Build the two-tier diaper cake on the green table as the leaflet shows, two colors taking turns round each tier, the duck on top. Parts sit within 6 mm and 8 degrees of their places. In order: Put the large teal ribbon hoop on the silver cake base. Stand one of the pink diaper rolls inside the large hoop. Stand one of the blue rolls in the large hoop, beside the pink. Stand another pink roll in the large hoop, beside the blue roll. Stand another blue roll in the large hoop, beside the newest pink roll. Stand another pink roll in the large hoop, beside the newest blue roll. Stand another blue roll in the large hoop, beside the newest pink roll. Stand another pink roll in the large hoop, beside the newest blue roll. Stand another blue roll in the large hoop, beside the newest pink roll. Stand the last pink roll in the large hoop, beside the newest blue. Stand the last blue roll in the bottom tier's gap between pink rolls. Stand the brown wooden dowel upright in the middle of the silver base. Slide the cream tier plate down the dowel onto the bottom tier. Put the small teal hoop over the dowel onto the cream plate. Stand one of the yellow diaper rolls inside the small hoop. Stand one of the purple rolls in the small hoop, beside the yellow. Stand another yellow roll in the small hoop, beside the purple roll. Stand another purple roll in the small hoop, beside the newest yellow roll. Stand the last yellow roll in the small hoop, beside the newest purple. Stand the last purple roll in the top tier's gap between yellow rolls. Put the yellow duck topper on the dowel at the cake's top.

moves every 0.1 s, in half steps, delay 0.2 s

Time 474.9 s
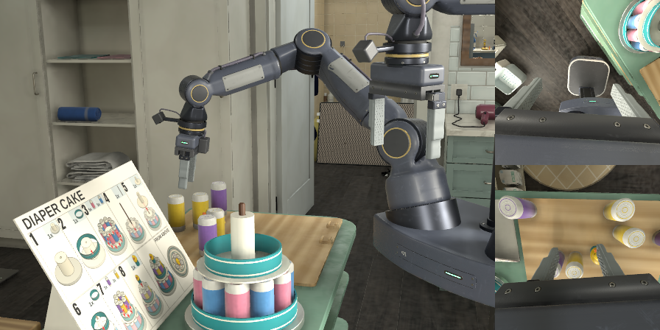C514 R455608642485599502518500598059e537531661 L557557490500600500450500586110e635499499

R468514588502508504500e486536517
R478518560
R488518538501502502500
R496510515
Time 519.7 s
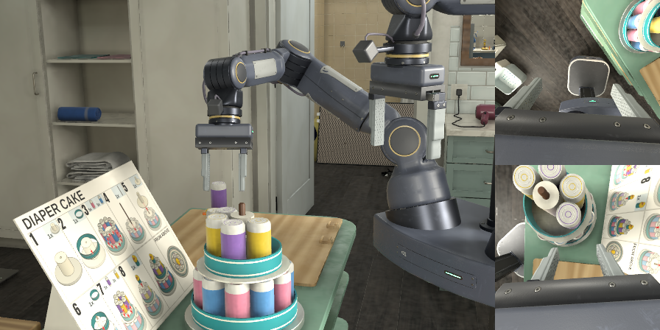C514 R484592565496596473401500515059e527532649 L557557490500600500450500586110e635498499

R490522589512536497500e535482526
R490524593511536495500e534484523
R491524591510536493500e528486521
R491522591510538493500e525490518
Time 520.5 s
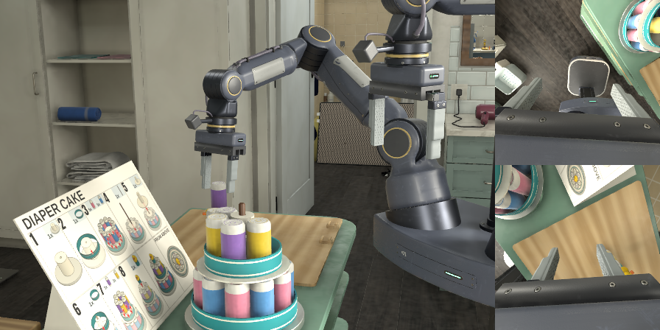C514 R479603604494599492424500565059e540526660 L557557490500600500450500586110e635498499

R493528586508532492500
R492530579506526493500
R495528559503516497500
R498524536502508499500
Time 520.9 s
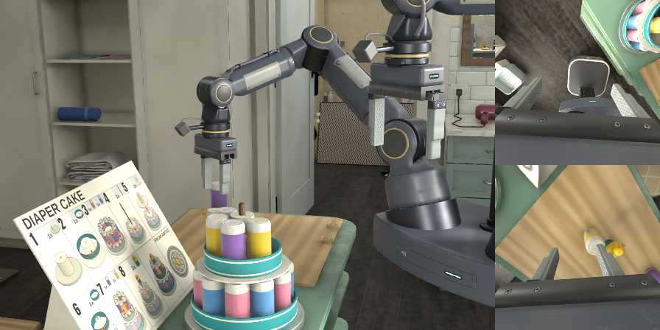C514 R476609623499600499443500582059e541528663 L557557490500600500450500586110e635498499

R501514517
hold
hold
hold
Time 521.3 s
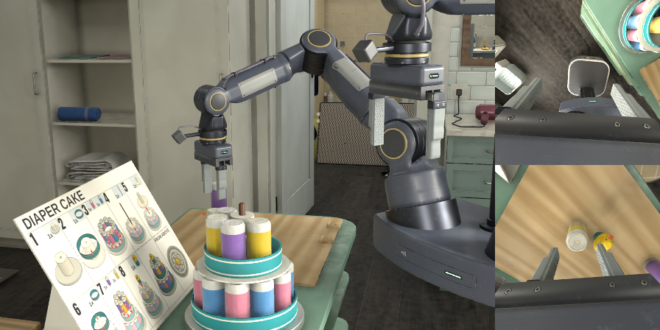C514 R475613630500600500448500585059e541529664 L557557490500600500450500586110e635498499

hold
hold
R503498497
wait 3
R502514499
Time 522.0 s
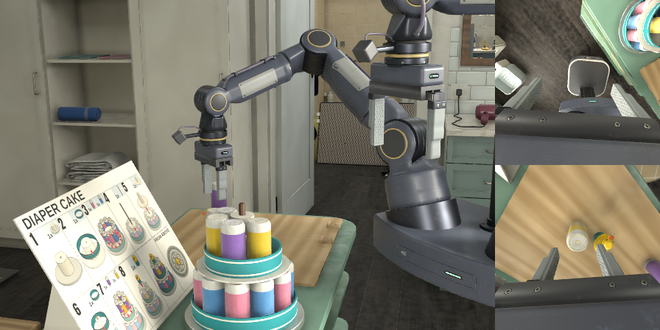C514 R475613629500600500448500585059e541529664 L557557490500600500450500586110e635498499

R502530499
R502544499e484526509
R503550501e482530510
R504544500e485524506
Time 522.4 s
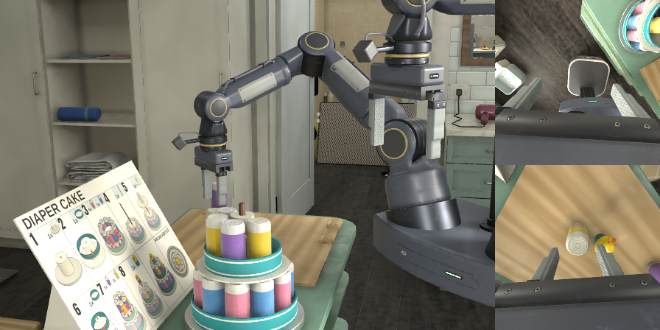C514 R475619629500600500447500585059e539532665 L557557490500600500450500586110e635498499

R504530498e488516503
R502514499
hold
hold
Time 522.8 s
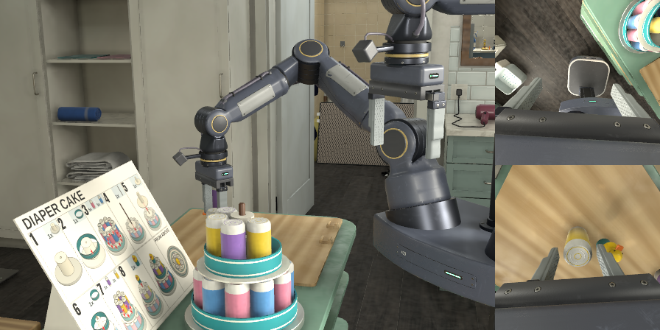C514 R475627629500600500447500585059e537536666 L557557490500600500450500586110e635498499

R502496499500500500474
hold
hold
hold
hold
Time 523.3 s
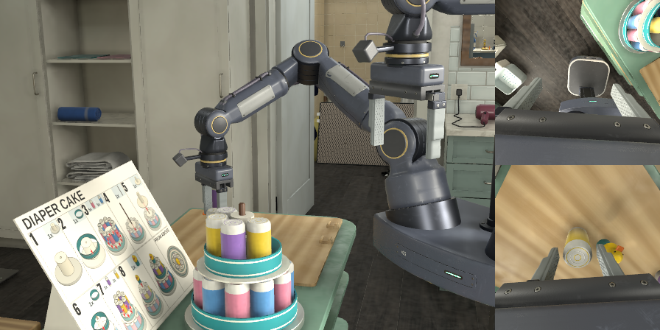C514 R475627629500600500447500585059e537536666 L557557490500600500450500586110e635498499

hold
hold
hold
hold
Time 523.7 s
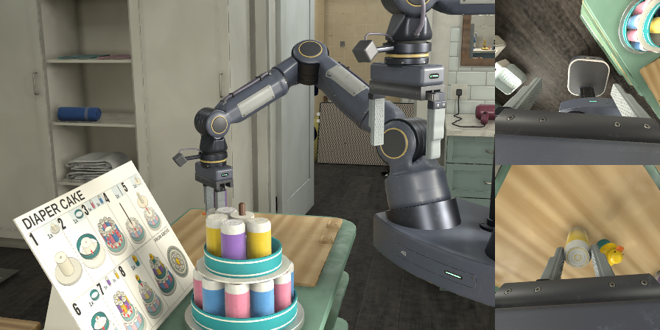C514 R475627629500600500447500585040e537536666 L557557490500600500450500586110e635498499

R504498500500500500493
hold
hold
R502498499
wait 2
R502480499
R502458499
R502430499
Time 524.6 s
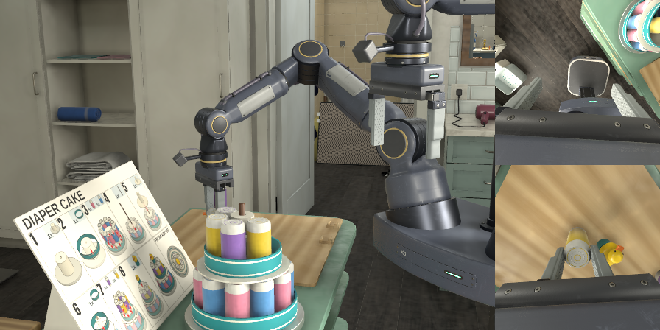C514 R475625629500600500447500585040e537535666 L556557490500600500450500586110e635498499

R504412498e524464490
R505410496e523466488
R506416489e519468483
R512428462e510472478
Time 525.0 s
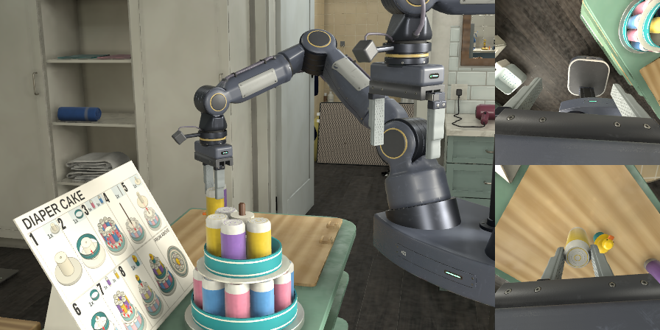C514 R475609629500600500447500585040e543528664 L557557490500600500450500586110e635498499

R519438433500498500500
R524448414500496500500
R527454406500496500500
R529460405e482490468
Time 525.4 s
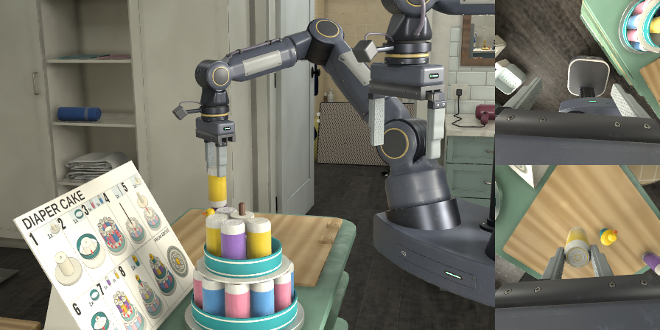C514 R478596619500600500447500585040e544523660 L557557490500600500450500586110e635499499

R527464406500496500500e479496470
R528464403e474498465
R529464405500496500500e471500462
R528462403
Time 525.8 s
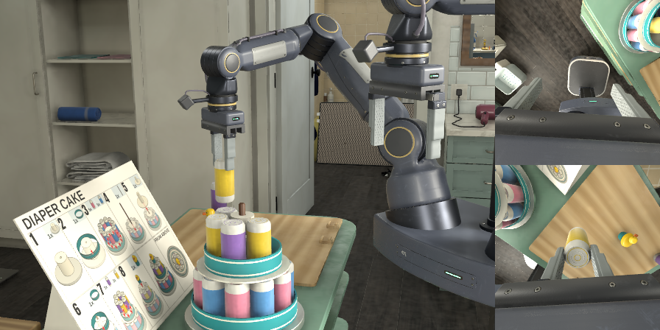C514 R484587596500600500444500583040e540520651 L557557490500600500450500586110e635499499

R528464403
R528464403498496501500
R527464406
R527464406500496500500e463512438
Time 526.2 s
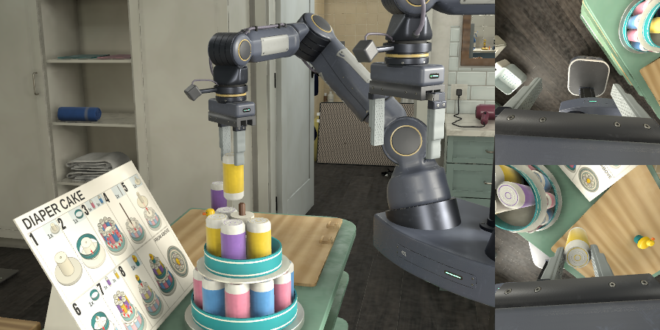C514 R490580575500600500442500582040e534520640 L557557490500600500450500586110e635498499

R527468406e463514433
R527472410e471512432
R524478418498498501500
R519494442
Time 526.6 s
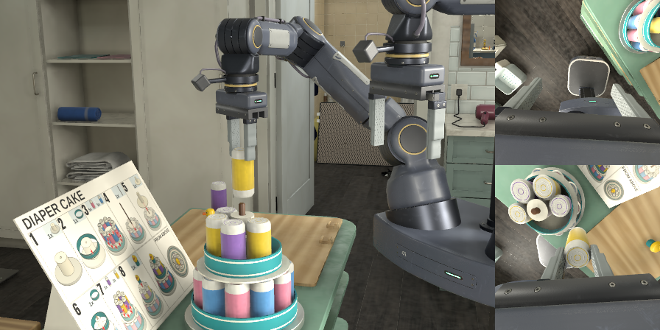C514 R495573555500600501441499581040e527522626 L557557490500600500450500586110e635499499

R512504462
R506504484
hold
hold
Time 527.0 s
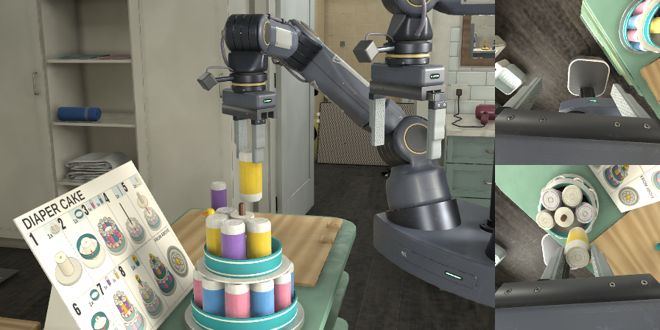C514 R498573546500600500440500580040e525523619 L557557490500600500450500586110e635499499

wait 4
R502500504
hold
hold
hold
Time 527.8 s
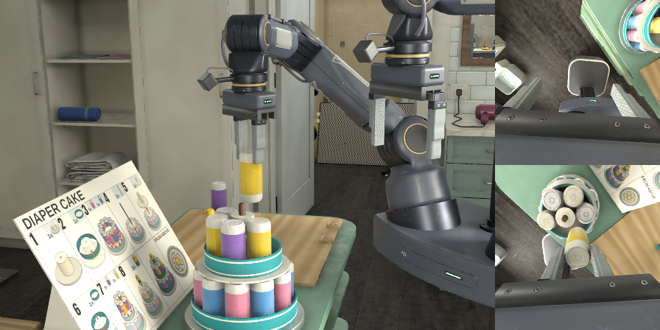C514 R498573546500600500440500580040e525523619 L557557490500600500450500586110e635499499

R502514499
R502534499
R500552500
R500560500e483522505
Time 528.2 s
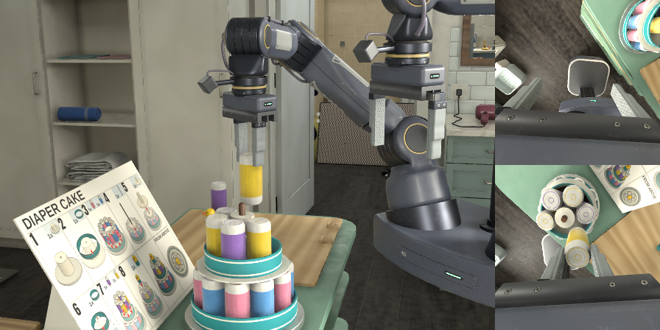C514 R498576546500600500440500580040e524523619 L557557490500600500450500586110e635499499

R503562501e480524504
R503562501
R503556501
R503552501
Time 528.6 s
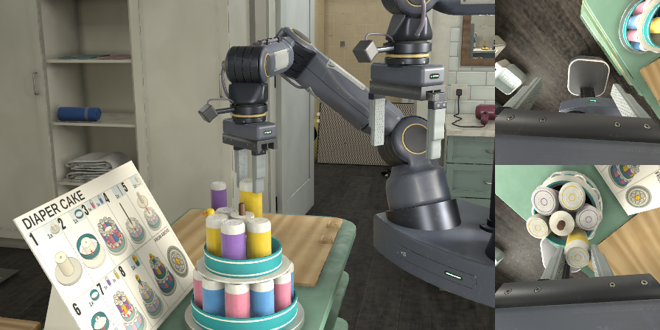C514 R497590546500600500440500580040e521528621 L557557490500600500450500586110e635499499

R501542502
R503532501
R503514501
hold
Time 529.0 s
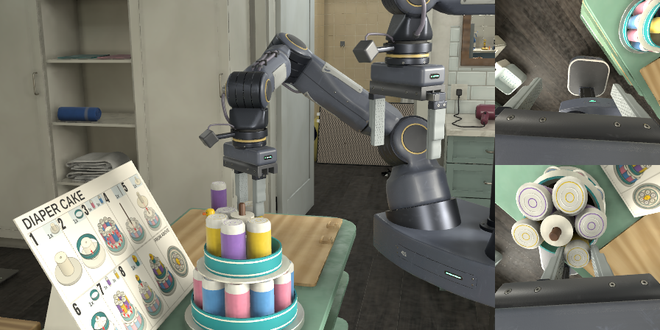C514 R498599546500600500440500580040e519530621 L557557490500600500450500586110e635499499

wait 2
R502498499500500500510
R502500499500500500507
R503500501
hold
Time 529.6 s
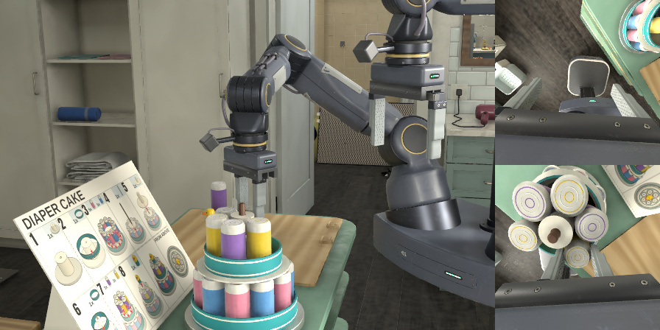C514 R498600546500600500440500580040e519530621 L557557490500600500450500586110e635499499

hold
hold
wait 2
R503476501
R502454504500500500512e507490501
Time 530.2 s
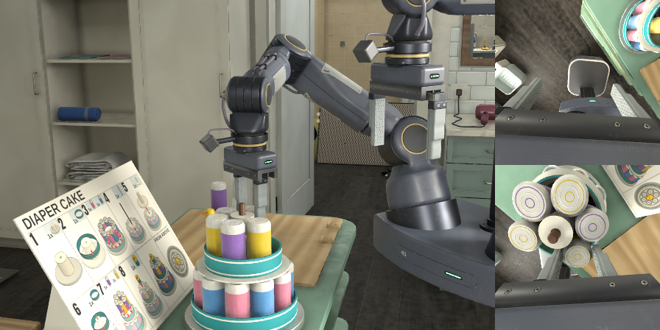C514 R498600546500600500440500580047e519530621 L557557490500600500450500586110e635499499

R499444513e511486511
R498452531
R494470561500504500500
R492490588500506500500
